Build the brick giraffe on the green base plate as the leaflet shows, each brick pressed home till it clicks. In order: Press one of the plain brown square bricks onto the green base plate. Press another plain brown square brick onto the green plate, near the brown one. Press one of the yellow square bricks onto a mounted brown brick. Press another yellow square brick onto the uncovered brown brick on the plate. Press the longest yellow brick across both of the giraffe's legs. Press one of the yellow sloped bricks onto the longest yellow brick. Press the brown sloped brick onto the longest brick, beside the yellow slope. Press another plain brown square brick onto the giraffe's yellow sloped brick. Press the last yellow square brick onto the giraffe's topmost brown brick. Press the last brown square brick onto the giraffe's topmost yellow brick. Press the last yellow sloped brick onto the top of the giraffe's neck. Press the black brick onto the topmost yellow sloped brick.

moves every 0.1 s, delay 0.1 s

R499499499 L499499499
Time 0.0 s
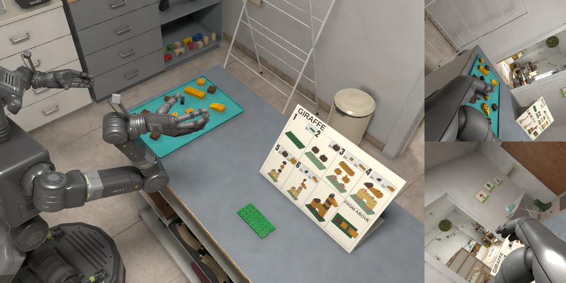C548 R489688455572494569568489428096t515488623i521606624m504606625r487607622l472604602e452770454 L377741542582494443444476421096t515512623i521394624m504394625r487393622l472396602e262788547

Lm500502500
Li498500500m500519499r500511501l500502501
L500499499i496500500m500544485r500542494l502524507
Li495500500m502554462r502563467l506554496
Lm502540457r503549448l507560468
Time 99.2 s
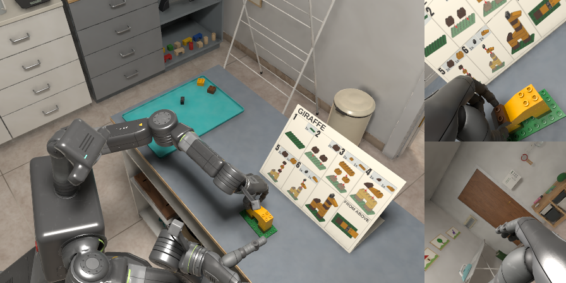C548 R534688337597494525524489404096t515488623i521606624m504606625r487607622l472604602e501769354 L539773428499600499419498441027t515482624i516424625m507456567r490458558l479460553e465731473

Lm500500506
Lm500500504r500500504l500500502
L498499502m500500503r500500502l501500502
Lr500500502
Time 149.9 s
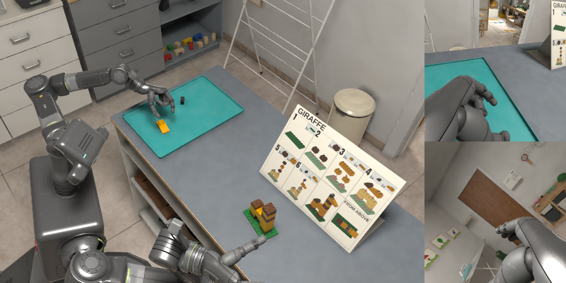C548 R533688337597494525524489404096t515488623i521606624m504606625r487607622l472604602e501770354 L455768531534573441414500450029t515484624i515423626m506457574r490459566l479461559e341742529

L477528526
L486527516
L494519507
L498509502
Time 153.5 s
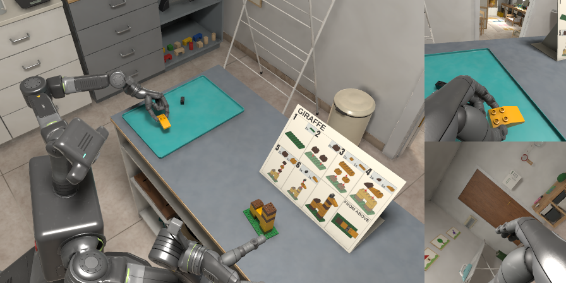C548 R533688337597494525524489404096t515488623i521606624m504606625r487607622l472604602e501770354 L456773528533573440413500451015t515474624i515433625m507456567r490460560l479460554e342741529

L533472458
L534476457m500500497r500499497l500499498
L534480456500501499500
L534482455
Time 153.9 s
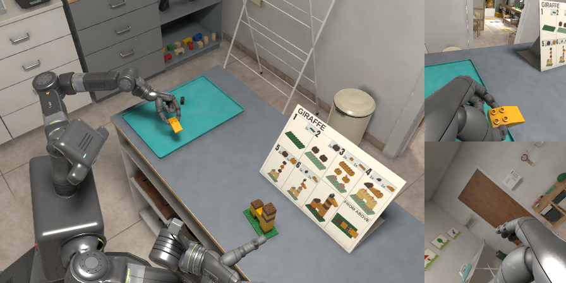C548 R533688337597494525524489404096t515488623i521606624m504606625r487607622l472604602e501770354 L470763511533573440412500452015t515474624i515433625m507456564r490459557l478459552e355741536

L534484455t502486497m500499499r499499499l500499499
L535484454e552496513
L535486454
L535486455500500500500
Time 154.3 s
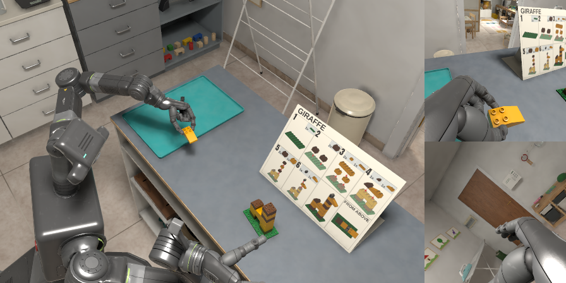C548 R533688337597494525524489404096t515488623i521606624m504606625r487607622l472604602e501770354 L486756491533573440412500452015t515475624i515433625m507455563r490458556l478458551e376740541

L535489453
L535489454
L535490454e561490490
L535490455499501500500e559489485
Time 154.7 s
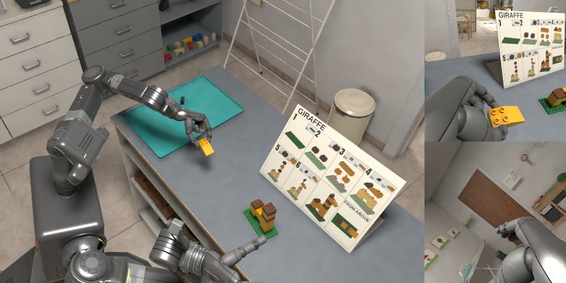C548 R534688337597494525524489404096t515488623i521606624m504606625r487607622l472604602e501770354 L502752472532573440412500453015t515475624i515433625m507455563r490458556l478458551e402737539

L535491454e557488481
L535492454
L535493455
L535493455
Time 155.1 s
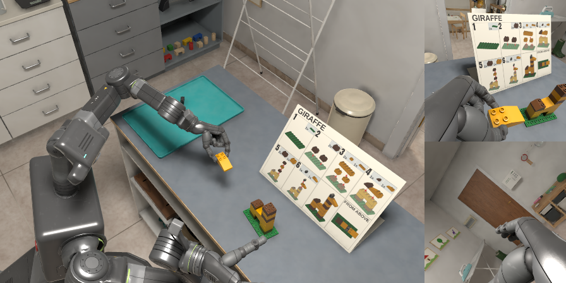C548 R534688337597494525524489404096t515488623i521606624m504606625r487607622l472604602e501770354 L515750455531573439412499453015t515475624i515433625m507455563r490458556l478458551e425733530

L535494454
L535495454500500499500e544491462
L535496454
L535496454500501499500
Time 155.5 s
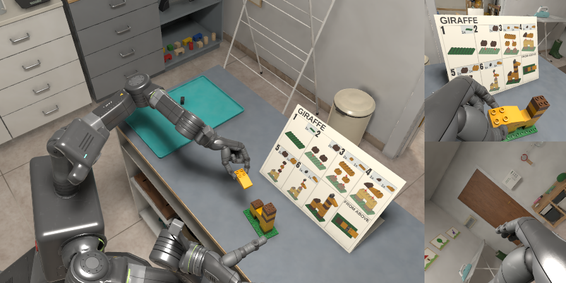C548 R534688337597494525524489404096t515488623i521606624m504606625r487607622l472604602e501770354 L530748436531573439411500454015t515475624i515433625m507455563r490458556l478458551e444729515

L534499456
L534501457e531499454
L529504463e524499459
L520506474
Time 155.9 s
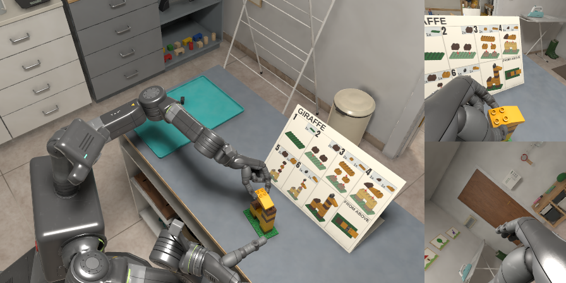C548 R534688337597494525524490404096t515488623i521606624m504606625r487607622l472604602e501770354 L544749418531573439411500455015t515475624i515433625m507455563r490458556l478458551e457729497

L511505486
hold
hold
hold
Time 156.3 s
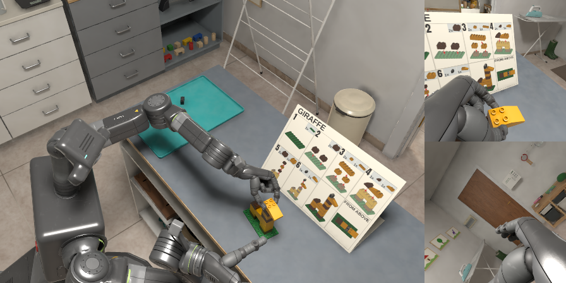C548 R534688337597494525524489404096t515488623i521606624m504606625r487607622l472604602e501769354 L547751415531573439411500454015t515475624i515433625m507455563r490458556l478458551e459730492

hold
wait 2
L498499502
hold
L498499502
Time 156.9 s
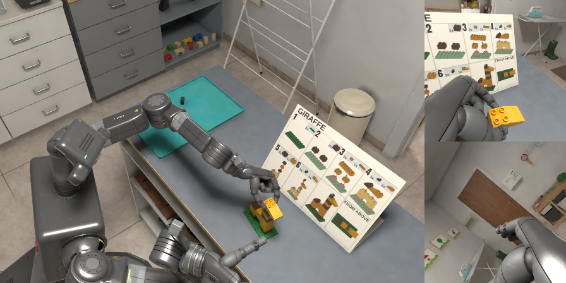C548 R534688337597494525524490404096t515488623i521606624m504606625r487607622l472604602e501770354 L547751415531573439411500454015t515475624i515433625m507455563r490458556l478458551e459730493

hold
Lt500486496r500499500
hold
hold
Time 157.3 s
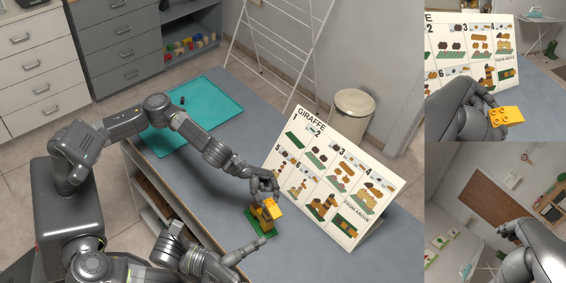C548 R534688337597494525524489404096t515488623i521606624m504606625r487607622l472604602e501770354 L547751415531573439411500454015t515474624i515433625m507455563r490457556l478458551e459730493

L500500502500502501500
L503501503499504501500
L503502503
L501502501500501500500
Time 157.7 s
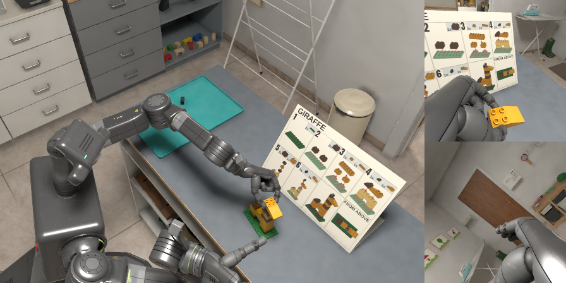C548 R534688337597494525524489404096t515488623i521606624m504606625r487607622l472604602e501770354 L548752416528573437409499458015t514474624i515433625m507455563r490457556l478458551e459731493

L499502500
L498502500
L498503501
L499503501
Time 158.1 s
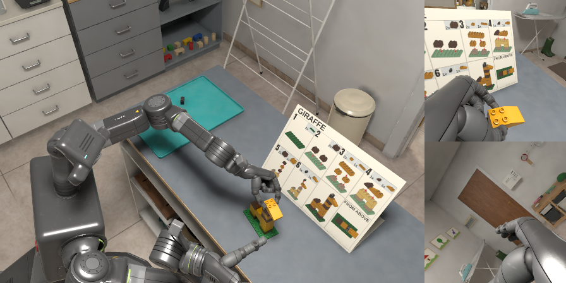C548 R534688337597494525524490404096t515488623i521606624m504606625r487607622l472604602e501770354 L548753416528573438409499458015t514474624i515433625m507455563r490457556l478458551e459732493

L499502501
hold
hold
L499500501500500501500
L499498501
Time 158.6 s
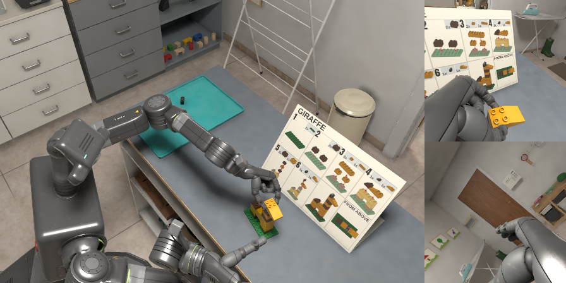C548 R534688337597494525524489404096t515488623i521606624m504606625r487607622l472604602e501770354 L548753416528573437409499458015t515474624i515433625m507455563r490457556l478458551e459732493

L500498501
hold
L499501501
L499502501
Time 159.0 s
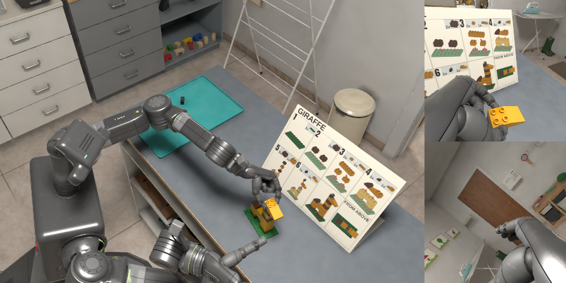C548 R534688337597494525524490404096t515488623i521606624m504606625r487607622l472604602e501770354 L549753416528573437409498458015t515475624i515433625m507455563r490457556l478458551e459732493

L499502501
L499502501
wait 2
L499503501t502478494i503520494
L499505501t502473491i504526491
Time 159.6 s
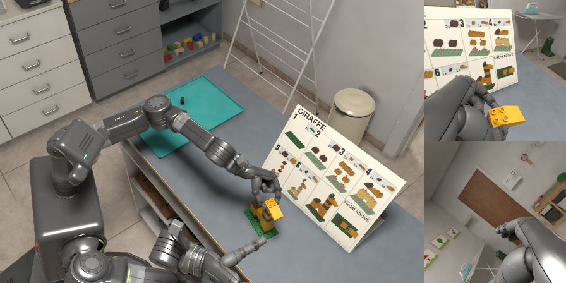C548 R534688337597494525524489404096t515488623i521606624m504606625r487607622l472604602e501770354 L548753416528573437409498458015t515474624i515433625m507455563r490457556l478458551e459732493

L499507500t502472490i504526490
L499509500t502472490i504527490
L499510500
L499511501
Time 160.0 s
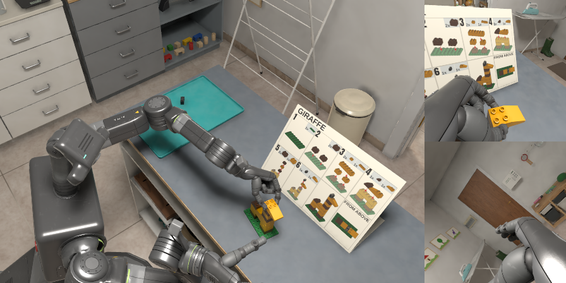C548 R533688337597494525524489404096t515488623i521606624m504606625r487607622l472604602e501770354 L548754416528572437409499458014t516474624i515434625m507455563r490457556l478458551e459733493

hold
hold
L499507500
L499505500
Lt500473490
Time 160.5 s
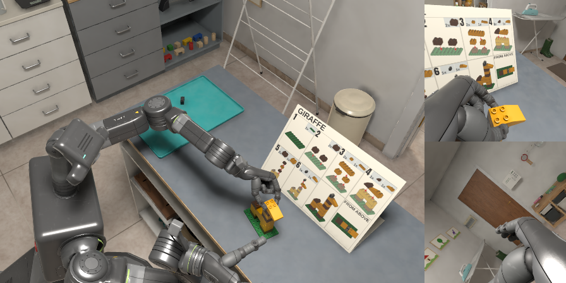C548 R533688337597494525524489404096t515488623i521606624m504606625r487607622l472604602e501770354 L548755416528572437409499458014t517474624i515434625m507455563r490457556l478458551e459734493

L499505500
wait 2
L499502500t499486496i502514496
L499499500t501500500i500501500e500495498
L499499500t500501500i500499500
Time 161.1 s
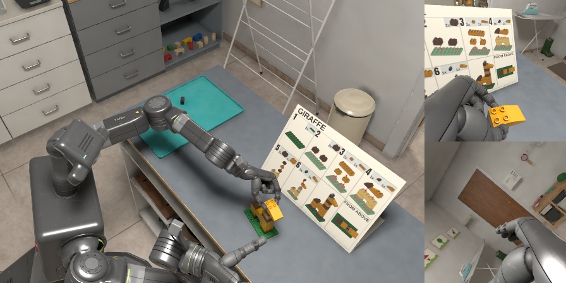C548 R534688337597494525524489404096t515488623i521606624m504606625r487607622l472604602e501770354 L548754416528573437409499458015t516474624i515433625m507455563r490457556l478458551e459733493

Lt500501500i500498500
Lt500501500i500498500
Lt500502500i500498500
Lt499508500i500492500m500501504r500501502l501502502
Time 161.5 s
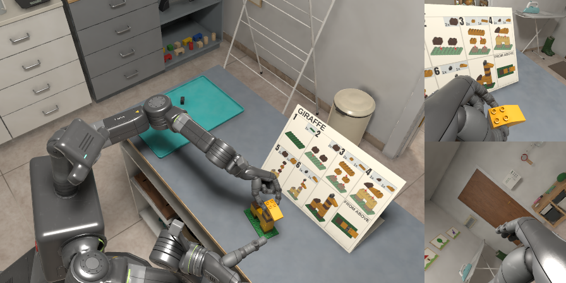C548 R534688337597494525524490404096t515488623i521606624m504606625r487607622l472604602e501770354 L549755416528573438409498458019t516477624i515430625m507455563r490457556l478458551e459732493

Lt499506500m500502507r500502506l500501503
Lm500502507r500500505l501502506
L498494502m500500506r500501503
L497484504m500499504r500500502l500500503
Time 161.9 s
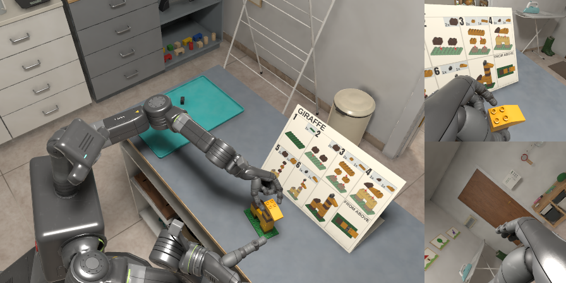C548 R534688337597494525524489404096t515488623i521606624m504606625r487607622l472604602e501770354 L548754416528573438409498458028t516483624i515423625m507458571r490459562l479461557e459732493

L493476511500498500500r500500502l500500502
L484481527500495500500m499499502r500500502l500500502
L476489543500492500500r500500502e480493535
L472496552500490500500m500500501r500500502e474496541
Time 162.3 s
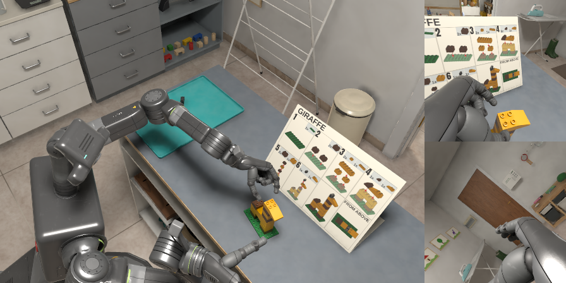C548 R534688337597494525524490404096t515488623i521606624m504606625r487607622l472604602e501770354 L543747426532573439412498452029t515483624i515423625m506456574r490459564l478461559e454728501

L471498552500490500500e471497540
L471499550500490500500r500501501
L471501550500490500500
L472501550500491500500
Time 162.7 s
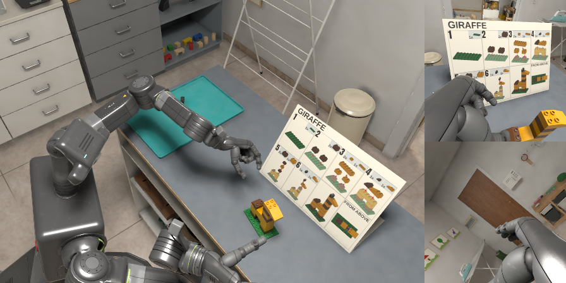C548 R534688337597494525524489404096t515488623i521606624m504606625r487607622l472604602e501770354 L531747450542573445421499438029t515483624i515423625m506456574r490460566l478461559e441728517

L471501551500491501500e465502530
L471502551501490501500e464503528
L472502549501490500500e462503526
L472504549500491500500e461505523
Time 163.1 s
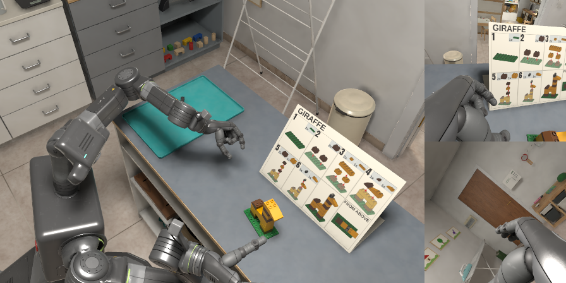C548 R533688337597494525524489404096t515488623i521606624m504606625r487607622l472604602e501770354 L521748468548573451430499429029t515483624i515423625m506456574r490460566l478461559e426730529

L472503550500491500500
L472504550500490500500
L472504550501490500500
L473504549501491500500
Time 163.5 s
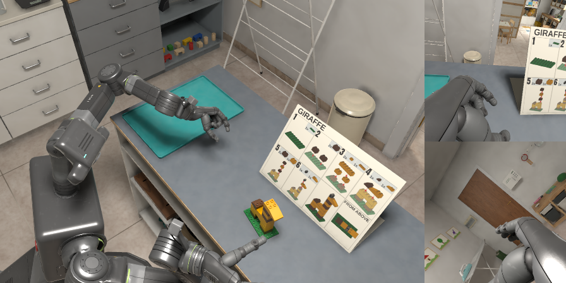C548 R533688337597494525524489404096t515488623i521606624m504606625r487607622l472604602e501770354 L510750489555573459440499420029t515483624i515423625m506456574r490460566l478461559e408733537

L472506549500490500500e456507511
L472506549500490500500e456505508
L472506549500490500500e457504505
L473507548500490501500
